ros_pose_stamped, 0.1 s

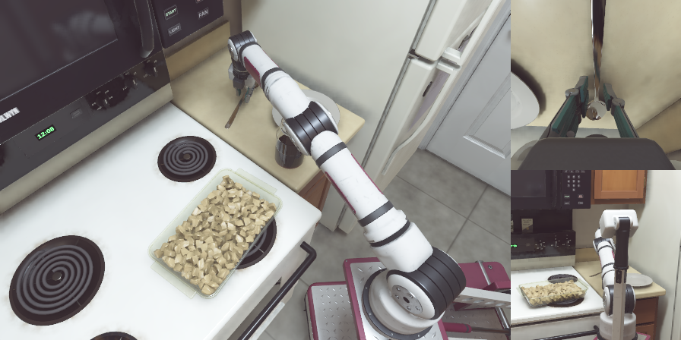R 641 -705 958, 1 -29 -96, 91 -41 13, 25. Camera 649 207 1780, -3 -58 -81, -100 5 0
pose: {position: {x: 0.6409, y: -0.7049, z: 0.9577}, orientation: {x: 0.835, y: 0.531, z: -0.076, w: 0.124}}
gripper: {position: 0.0254}

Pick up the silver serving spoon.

pose: {position: {x: 0.6414, y: -0.7050, z: 0.9549}, orientation: {x: 0.835, y: 0.531, z: -0.075, w: 0.125}}
